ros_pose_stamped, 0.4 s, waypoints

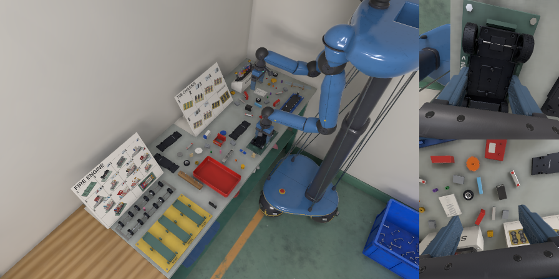R 503 7 211, 0 0 -100, 0 100 0, 94. L 300 236 34, 0 0 -100, 100 -1 0, 65. Base. Camera -119 1343 1444, 37 -50 -78, -80 -60 0
right_pose: {position: {x: 0.5032, y: 0.0067, z: 0.2110}, orientation: {x: 0.000, y: -1.000, z: 0.000, w: 0.000}}
right_gripper: {position: 0.0940}
left_pose: {position: {x: 0.3001, y: 0.2358, z: 0.0339}, orientation: {x: 0.710, y: 0.704, z: -0.002, w: 0.000}}
left_gripper: {position: 0.0652}
base: {forward: 0.0000, left: 0.0000, turn_left: 0.000}

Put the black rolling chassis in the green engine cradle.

right_pose: {position: {x: 0.5032, y: 0.0068, z: 0.2110}, orientation: {x: 0.000, y: -1.000, z: 0.000, w: 0.000}}
left_pose: {position: {x: 0.3003, y: 0.2360, z: 0.0287}, orientation: {x: 0.710, y: 0.704, z: -0.001, w: 0.000}}
left_gripper: {position: 0.0554}
base: {forward: -0.0003, left: -0.0004, turn_left: 0.000}
